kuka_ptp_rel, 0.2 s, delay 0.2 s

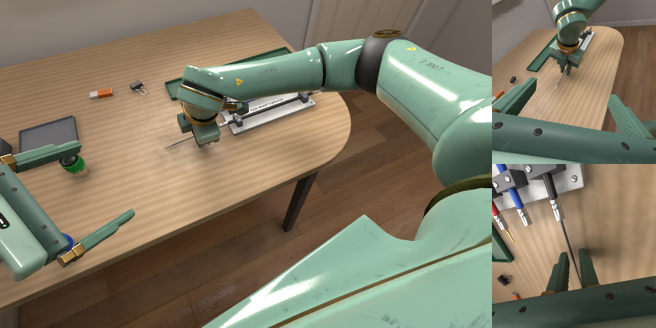R joints 77 37 -87 102 -156 88 140, 550 -151 823, 38 3 -93, -92 12 -37, 16. L joints 40 46 -40 143 -141 65 -39, 400 48 997, 38 -80 -46, -88 -17 -43, 110. Torso joints 279. Camera 150 -37 1300, 46 -29 -84, -54 -84 0

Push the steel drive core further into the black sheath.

R: PTP_REL {A1 -0.02, A2 -0.03, A3 -0.01, A4 0.02, A5 -0.05, A6 0.05, A7 0.05}
